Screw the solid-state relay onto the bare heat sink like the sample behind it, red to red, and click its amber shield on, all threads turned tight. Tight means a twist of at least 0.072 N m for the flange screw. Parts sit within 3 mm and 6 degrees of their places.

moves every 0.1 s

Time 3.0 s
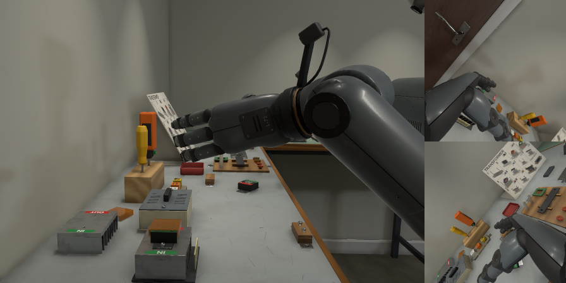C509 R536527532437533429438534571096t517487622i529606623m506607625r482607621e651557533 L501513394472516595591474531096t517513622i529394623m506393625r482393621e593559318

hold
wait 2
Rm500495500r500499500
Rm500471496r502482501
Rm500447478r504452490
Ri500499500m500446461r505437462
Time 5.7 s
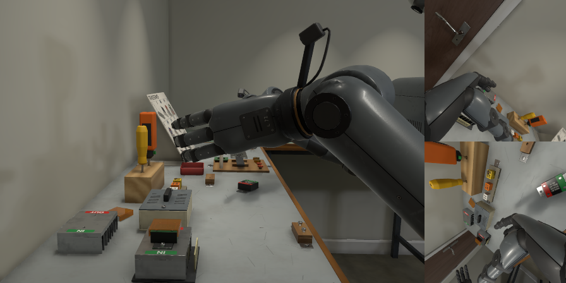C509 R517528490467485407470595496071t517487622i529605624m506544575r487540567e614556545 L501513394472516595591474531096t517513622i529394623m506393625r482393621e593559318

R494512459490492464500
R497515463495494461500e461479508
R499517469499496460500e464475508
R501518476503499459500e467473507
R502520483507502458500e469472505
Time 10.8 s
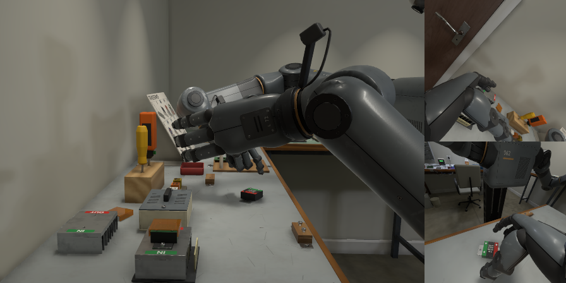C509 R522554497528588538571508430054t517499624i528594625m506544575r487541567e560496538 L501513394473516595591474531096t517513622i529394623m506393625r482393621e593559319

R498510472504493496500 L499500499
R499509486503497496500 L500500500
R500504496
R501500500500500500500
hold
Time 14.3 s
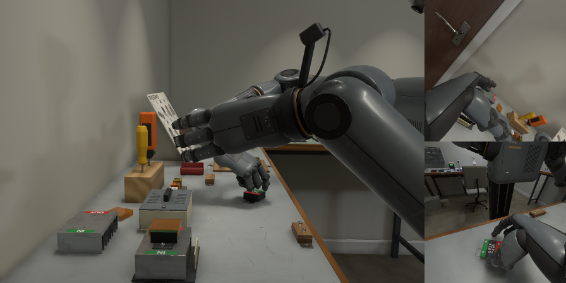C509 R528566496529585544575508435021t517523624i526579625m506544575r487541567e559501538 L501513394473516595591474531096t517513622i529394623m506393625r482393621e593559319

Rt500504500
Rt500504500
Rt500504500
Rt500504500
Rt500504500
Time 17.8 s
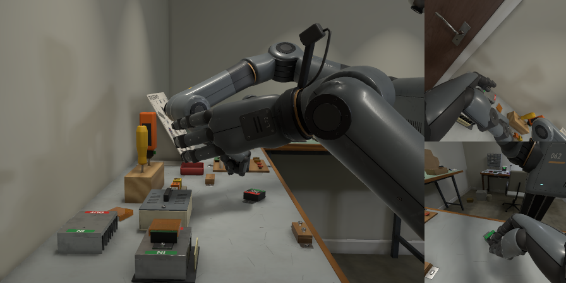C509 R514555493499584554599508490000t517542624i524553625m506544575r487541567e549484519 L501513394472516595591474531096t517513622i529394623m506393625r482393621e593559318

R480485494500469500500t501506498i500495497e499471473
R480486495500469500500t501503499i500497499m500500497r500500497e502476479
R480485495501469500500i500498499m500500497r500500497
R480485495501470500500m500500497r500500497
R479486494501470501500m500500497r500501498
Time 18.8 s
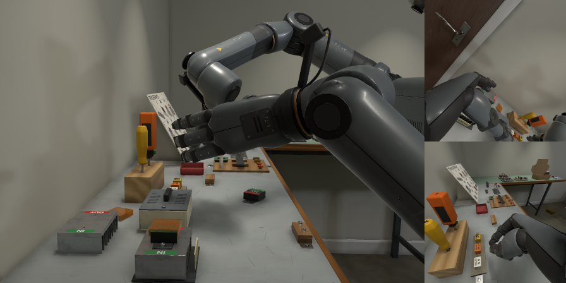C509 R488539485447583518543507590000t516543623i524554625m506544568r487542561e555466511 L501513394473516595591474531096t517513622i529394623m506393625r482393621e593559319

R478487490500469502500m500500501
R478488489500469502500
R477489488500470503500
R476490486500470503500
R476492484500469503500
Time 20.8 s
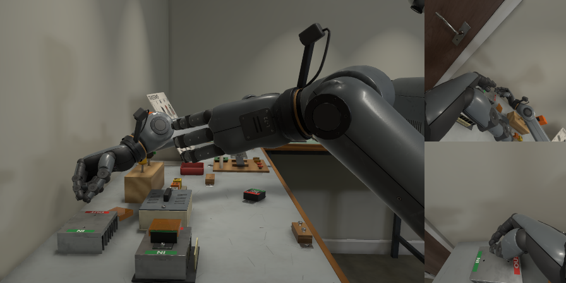C509 R438555429493561421401506514000t516543623i524554624m506544569r487542561e541517512 L501513394472516595591474531096t517513622i529394623m506393625r482393621e593559318

R499520499
R501509500499500500500
hold
hold
hold
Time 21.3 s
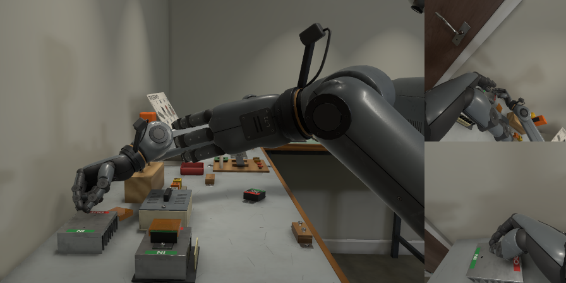C509 R438559429493560421401507513000t516543623i524554624m506544569r487542561e541522511 L501513394473516595591474531096t517513622i529394623m506393625r482393621e593559319

R500500501
hold
hold
hold
R505490506500503500500t500498500i500501500r500499501
R511481514501507500500t500481503i502517503m500500502r500499503
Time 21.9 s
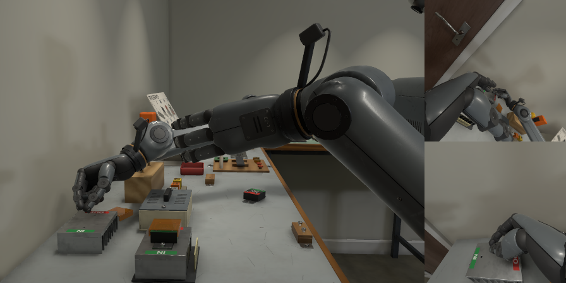C509 R439557430492560421401507515000t516542623i524554624m506544569r487541561e542520513 L501513394473516595591474531096t517513622i529394623m506393625r482393621e593559319

R517477522502510500500t500464502i503534502m500500505r500499505
R521480525503512499500t501459500i504538500m500500505r500499505
R522483526503513498500m500500504r500500503
R522484525502513498500e518436504
R523485524502514498500t500495499i500502499e519444500
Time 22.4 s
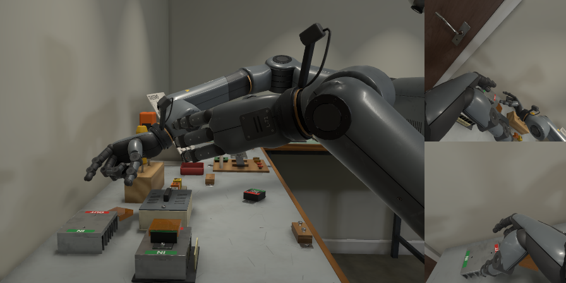C509 R448548442477563426406507534051t517501624i528593626m506544575r487540566e549488522 L501513394473516595591474531096t517513622i529394623m506393625r482393621e593559319

R525486524503515498500
R531486526504518498500
R536486528504522497500
R539488526503524497500
R540492522503524497500
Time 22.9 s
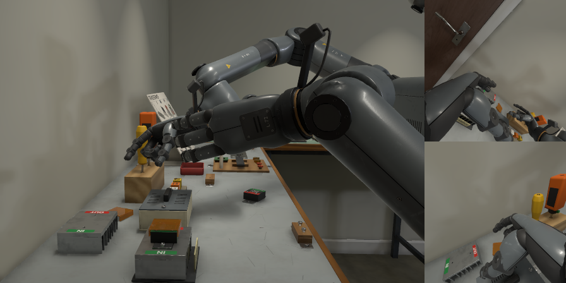C509 R466541459455568442427508568054t517498624i528593625m506544575r487540567e562472528 L501513394473516595591474531096t517513622i529394623m506393625r482393621e593559319

R540496517503525497500
R539499513503525496500e505485492
R537502509502525496500e499486486
R536504508502525497500
R535506506502525497500
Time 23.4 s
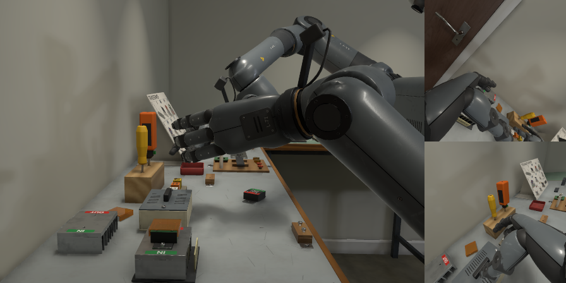C509 R484540467439572467461509592054t517498624i528593625m506544575r487540567e565465524 L501513394473516595591474531096t517513622i529394623m506393625r482393621e593559319

R533506505501525496500
R530508504501525496500
R528509503501525497500
R527509501500525497500
R525509501500525497500e485504479
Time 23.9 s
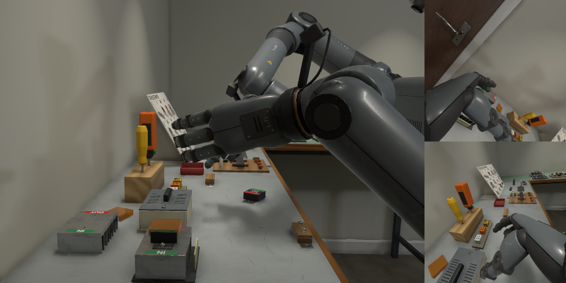C509 R502545472434576501511508599054t517498624i528593625m506544575r487540567e558465515 L501513394472516595591474531096t517513622i529394623m506393625r482393621e593559319

R522509501500525497500
R520509501499525497500
R518509501499525497500e490503483
R516508502499525497500e493500483
R515507503499524498500e493505490
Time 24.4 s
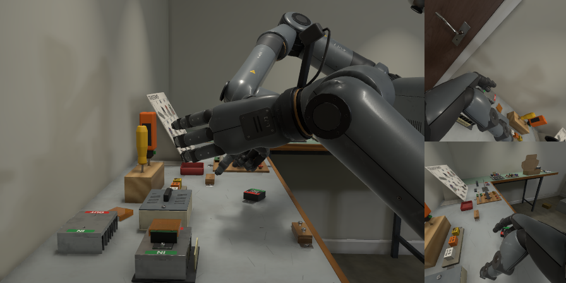C509 R513549474445578529556508583054t517498624i528593625m506544575r487540567e552467505 L501513394472516595591474531096t517513622i529394623m506393625r482393621e593559319

R513507503499524498500e494505492
R511507504498525499500e496502492
R509506504498525499500e496504497
R508505505498524499500
R507505506498524499500
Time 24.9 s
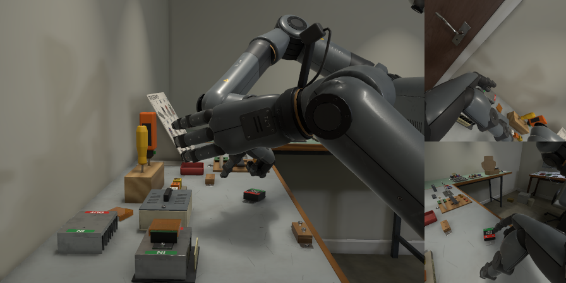C509 R520553476466581548587508548054t517498624i528593625m506544575r487540567e549470503 L501513394472516595591474531096t517513622i529394623m506393625r482393621e593559319

R506506506498524499500
R504505506498525499500
R503504507499525500500
R503504507499524500500
R502504508498524500500
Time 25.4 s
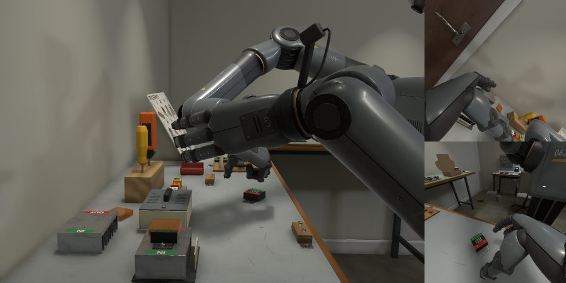C509 R523555480492582556600508503054t517498624i528593625m506544575r487540567e548476509 L501513394472516595591474531096t517513622i529394623m506393625r482393621e593559319

R501503508498524500500
R501503509498524500500
R500503509498524501500
R500503509499525501500
R500502509499524501500
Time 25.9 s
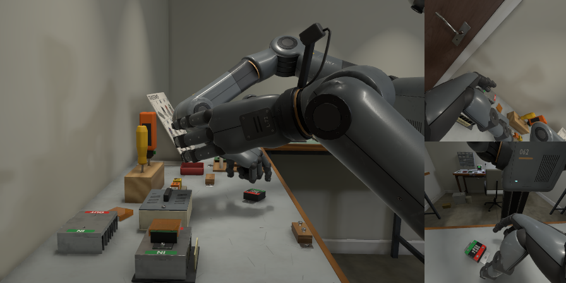C509 R524557484514584552592508462054t517498624i528593625m506544575r487540567e550480519 L501513394473516595591474531096t517513622i529394623m506393625r482393621e593559319

R500502508498521501500
R500501507499517500500
R500501504499510500500
hold
hold
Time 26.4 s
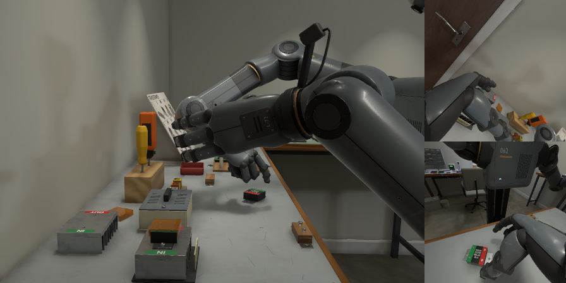C509 R524558487529585544576508435054t517498624i528593625m506544575r487540567e554482525 L501513394473516595591474531096t517513622i529394623m506393625r482393621e593559319

hold
hold
hold
R502506503t500505500i499495500
R505513507
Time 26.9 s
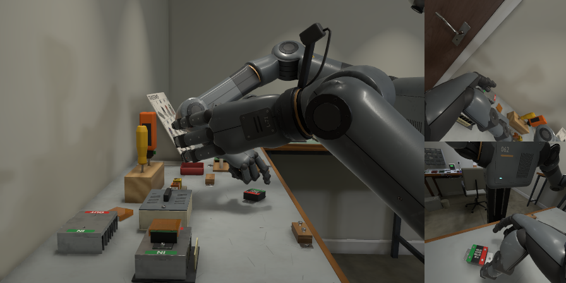C509 R525559488529585544576508436050t517501624i528591625m506544575r487540567e554482525 L501513394473516595591474531096t517513622i529394623m506393625r482393621e593559319

R507519510i500495500
R508522512t500504500i500495500
R508522512t500504500i500495500
R507520511t500504500i500495500
R505516508t500504500i500495500
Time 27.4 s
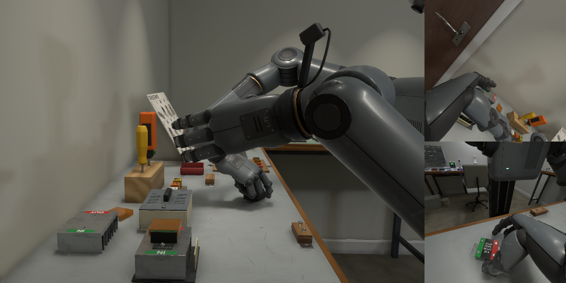C509 R529571494529585544576508436040t517507624i527583625m506544575r487540567e555487529 L501513394473516595591474531096t517513622i529394623m506393625r482393621e593559319

R503510505t500503500i500495500
R502505503t500503500i500495500
Rt500503500i500495500
Ri500495500
Rt500503500i500495500
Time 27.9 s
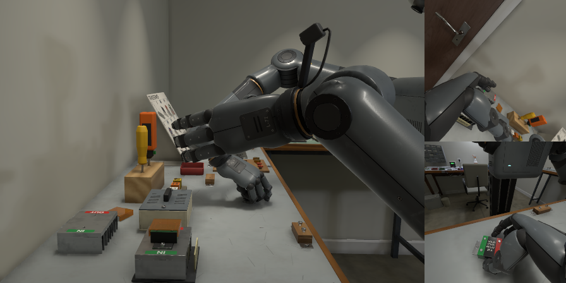C509 R529573495529585544576508436033t517511624i526576625m506544575r487540567e555488529 L501513394473516595591474531096t517513622i529394623m506393625r482393621e593559319

Rt500503500i500495500
Rt500504500i500495500
Rt500504500i500495500
Rt500505500i500495500
Rt500502500i500497500
Rt500508499i499492498m500500498r500500498
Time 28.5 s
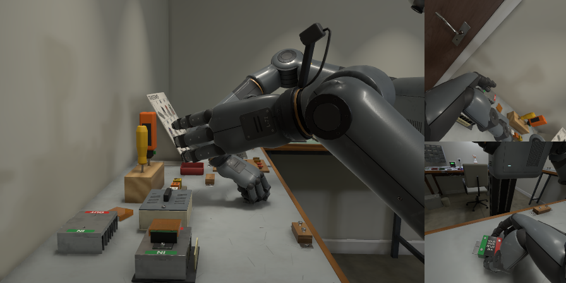C509 R529572495528585544576508436027t517514624i526570625m506544575r487540567e555488529 L501513394473516595591474531096t517513622i529394623m506393625r482393621e593559319

Rt501514498i499487496m500500497r500500497
Rt501517498i499485496
Rt502518497i499484495m500500497r500500497
Rm500500497r500500497
Rm500500497
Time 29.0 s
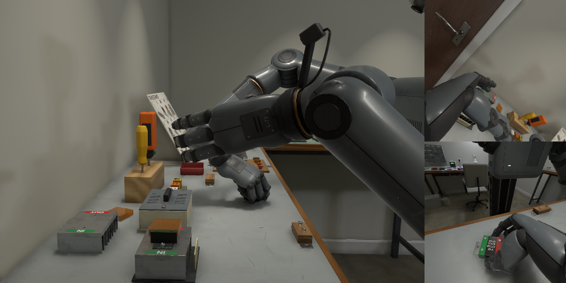C509 R529573495528585544576508436024t516516623i526569625m506544570r487540561e555488529 L501513394473516595591474531096t517513622i529394623m506393625r482393621e593559319

Rm500500497r500500497
hold
Rm500500497r500501497
hold
Rm500500497r500501498
R500499500
R500493500
R500486500t504517498m500501498r500501499
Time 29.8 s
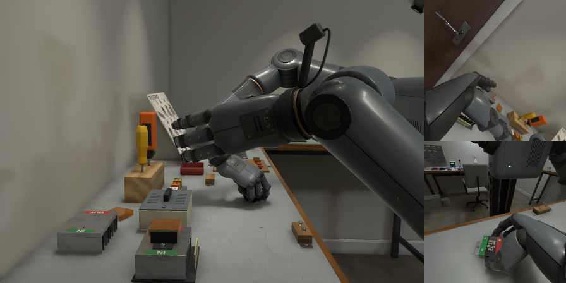C509 R529571495528585544576508436024t515516623i526570625m506544565r487542557e555487530 L501513394473516595591474531096t517513622i529394623m506393625r482393621e593559319

R501482499
R501483500
R500490500
R500496500
hold
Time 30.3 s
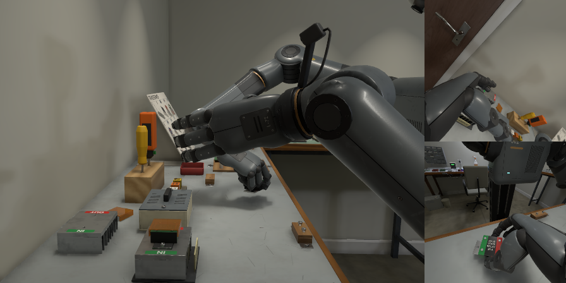C509 R530565495528585544576508436025t516515624i526569625m506545563r486543557e557484530 L501513394473516595591474531096t517513622i529394623m506393625r482393621e593559319

hold
R500500500
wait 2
R499493497500494500500
R498487495500488500500
R496487492500482501500e493489485
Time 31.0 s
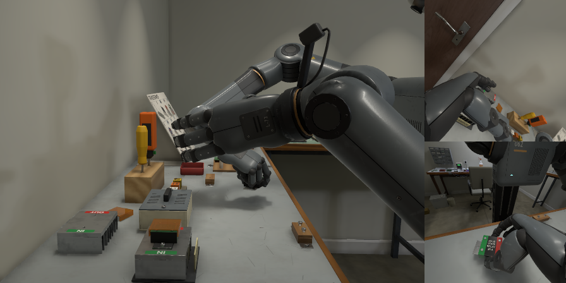C509 R529563494526585546580508441025t516515624i526569625m506545563r486543557e556483529 L501513394473516595591474531096t517513622i529394623m506393625r482393621e593559319

R495490490500478500500
R494491490500476500500
R493492490500475500500
R493492490500475500500
R492491490499475500500
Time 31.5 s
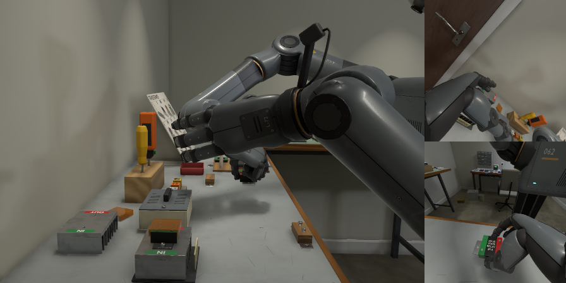C509 R525558489504585552598508480025t516515624i526569625m506545563r486543557e552479520 L501513394472516595591474531096t517513622i529394624m506393625r482393621e593559319

R490490490499475500500
R489491490500475500500
R487490490500475500500
R486490491500476500500e499489486
R484490491499476500500e500489487
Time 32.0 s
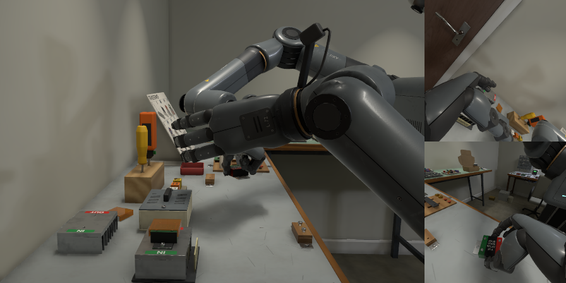C509 R517553484478586546595508531025t516515624i526569625m506545563r486543557e550474512 L501513394472516595591474531096t517513622i529394623m506393625r482393621e593559319

R482489490499475500500t504517497
R480489489500475500500
R478489490500475500500
R476489490500476500500
R474489489500476500500
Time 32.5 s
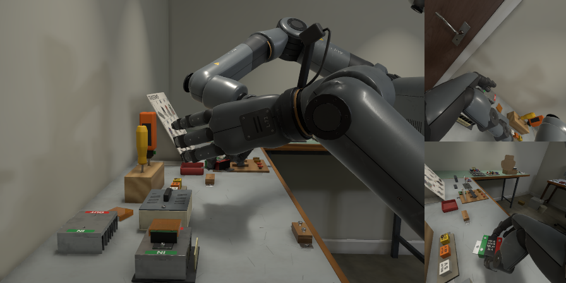C509 R505547477460587530570508571025t517515624i526569625m506545563r486543557e551469507 L501513394473516595591474531096t517513622i529394623m506393625r482393621e593559319

R472489489500475501500
R471489489500475501500
R470489488500475500500
R468490487500475500500
R467491487499475500500
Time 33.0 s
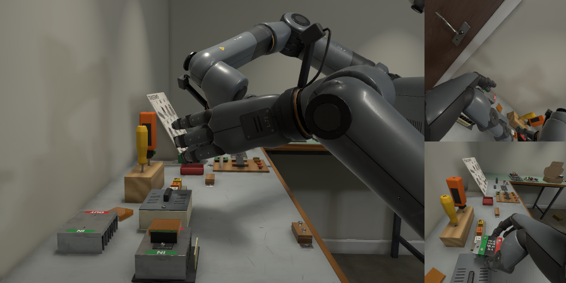C509 R488542470451587509530508595025t517515624i526569625m506545563r486543557e552467505 L501513394472516595591474531096t517513622i529394623m506393625r482393621e593559319

R467492487499475501500e502497500
R467493487500475501500
R466494486500475501500
R467496485499475500500
R467497484499475501500
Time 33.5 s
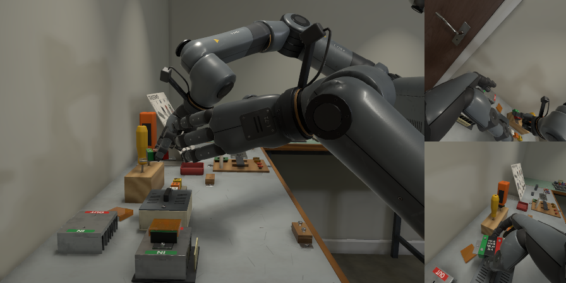C509 R470538461453587485483508598025t517515624i526569625m506545563r486543557e552468506 L501513394472516595591474531096t517513622i529394623m506393625r482393621e593559319

R468499483499475501500
R470501483499475501500
R472504482499475501500
R474506481499475501500
R476508480499475501500
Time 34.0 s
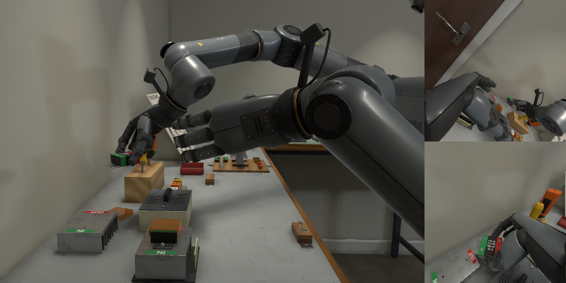C509 R454539450465586464440508580025t517515624i526569625m506545563r486543557e548475508 L501513394472516595591474531096t517513622i529394623m506393625r482393621e593559319

R478510479499476501500
R480512478499475500500
R482514478498475500500
R484516477498475500500
R485517477498476500500
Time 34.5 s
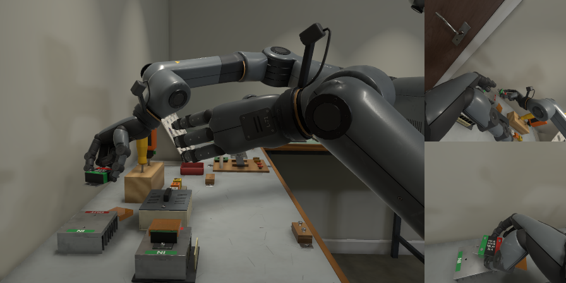C509 R444546437485586451410509543025t517515624i526569625m506545563r486543557e542489507 L501513394472516595591474531096t517513622i529394623m506393625r482393621e593559319

R487520478498477501500
R490522480498480501500
R494523488498488500500
R498521496
R500513500
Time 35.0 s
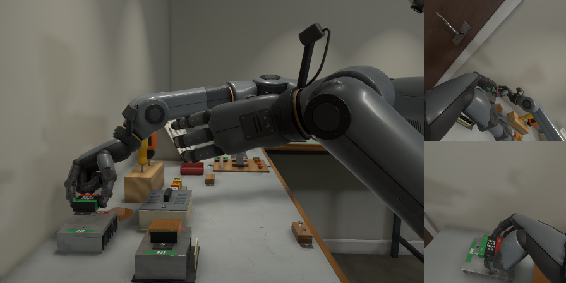C509 R440556429499585448402509516025t517515623i526569625m506545563r486543557e538506501 L501513394472516595591474531096t517513622i529394623m506393625r482393621e593559319

hold
hold
hold
hold
R501504501499499500500
R502509501499498500500
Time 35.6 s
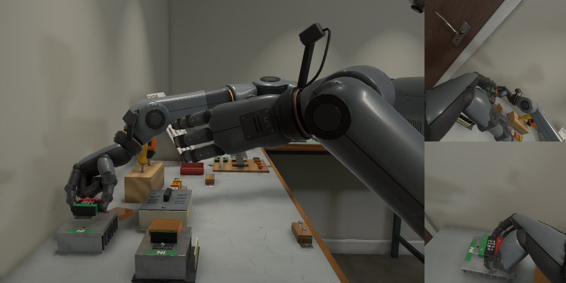C509 R440559429499585447402509516025t517515624i526569625m506545563r486543557e538507502 L501513394473516595591474531096t517513622i529394624m506393625r482393621e593559319

R501508500
R500503500500499500500
R500501500
R501501500
R501502500
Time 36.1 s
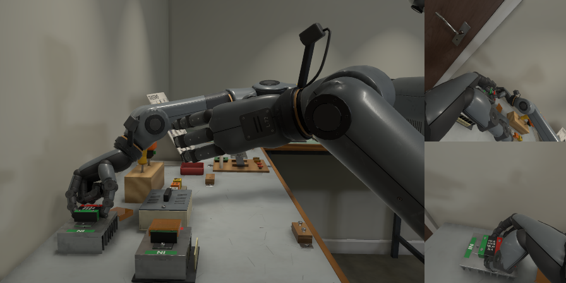C509 R441562429500584446401509514025t517515624i526569625m506545563r486543557e538509502 L501513394473516595591474531096t517513622i529394623m506393625r482393621e593559319

R500503501
R500502500
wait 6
R500499500
hold
hold
hold
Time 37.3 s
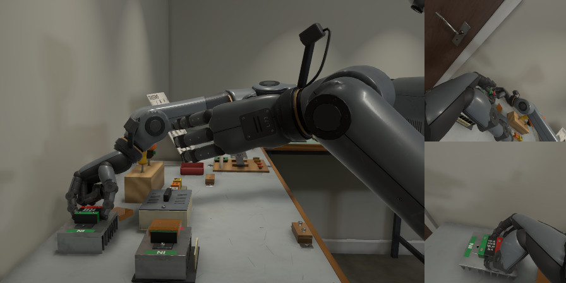C509 R440562429500584447401509514025t517515623i526569625m506545563r486543557e538509502 L501513394473516595591474531096t517513622i529394623m506393625r482393621e593559319

R500500500
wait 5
Lm500501500
Lm500515500r501508501
Lm500547486r503537497
Li500501500m500555466r505562472
Lm500544454r504556453
